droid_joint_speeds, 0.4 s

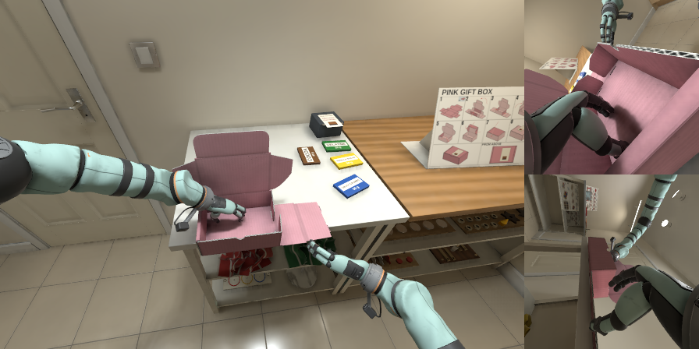R joints -18 26 -2 117 122 -41 -119, 378 -214 881, 85 25 -46, 7 82 57, 60, tips 13 3 104, 18 75 105, 3 76 105. L joints 100 36 -122 84 -18 17 88, 509 30 875, 18 -2 -98, -1 100 -2, 55, tips 10 -8 104, 17 -75 105, 3 -76 105. Torso joints 277. Base. Head -8 38. Camera 121 -13 1411, 73 -11 -68, -14 -99 1

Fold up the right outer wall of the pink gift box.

[-0.15, -0.37, 0.15, -0.08, 0.23, -0.24, -0.58, 0.26, 0.000, 0.000, 0.000, 0.000, 0.000, 0.000, 0.000, 0.000, 0.000, 0.00, 0.00, 0.00, 0.00, 0.00, 0.00, 0.00, 0.24, 0.000, 0.000, 0.000, 0.000, 0.000, 0.000, 0.000, 0.000, 0.000, 0.000, 0.000, 0.000, 0.000, 0.00, 0.00]
